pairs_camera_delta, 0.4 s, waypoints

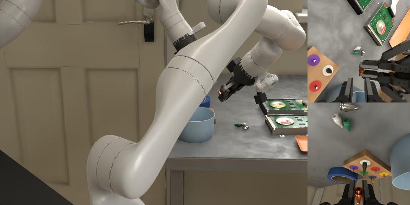R 220 -25 1528, -40 52 76, -72 33 -61, 10. L 168 -76 1552, 53 85 -3, 52 -36 -77, 17. Camera 633, -1 -93 -36

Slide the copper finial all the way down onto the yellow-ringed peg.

R: position x=-8 y=+2 z=-4 rotation rx=+1.2 ry=-1.2 rz=+7.6 grip=-3 | L: position x=+4 y=+2 z=-2 rotation rx=+0.1 ry=+0.0 rz=-0.1
